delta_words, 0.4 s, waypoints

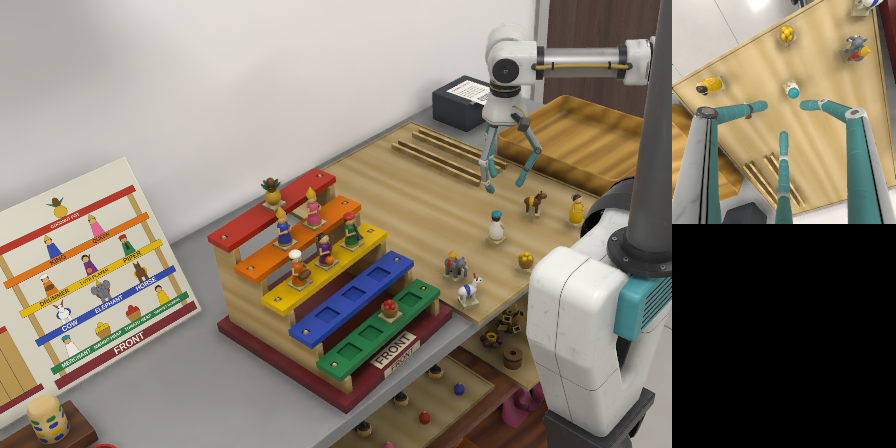R 264 882 1366, -1 100 -1, -97 -1 24, 56, tips 0 -35 200, 30 17 200, -30 17 200. Base. Camera 1028, -5 57 82, 100 9 0

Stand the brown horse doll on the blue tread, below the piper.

R right 87 down 61 away 63 cw 5 open 1t500500500i500500500m500500500 B500500500
